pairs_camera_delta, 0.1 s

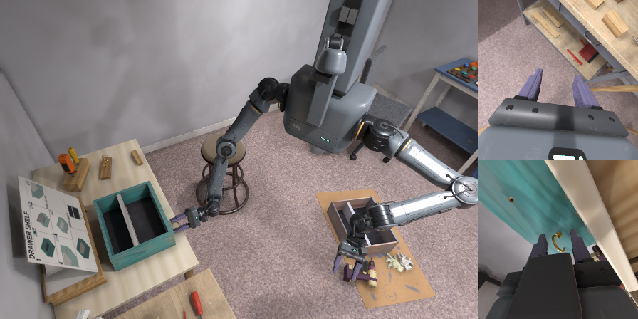R -315 320 1450, -87 32 -38, 18 91 37, 47. L 401 435 1143, -28 95 14, -93 -30 22, 60. Base. Camera 2222, 5 -69 -72

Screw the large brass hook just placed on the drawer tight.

R: position x=+0 y=+1 z=-1 rotation rx=+21.5 ry=-7.7 rz=+9.6 grip=-40 | L: position x=+0 y=+0 z=+0 | base forward=+0 left=+0 turn_left=+0.0
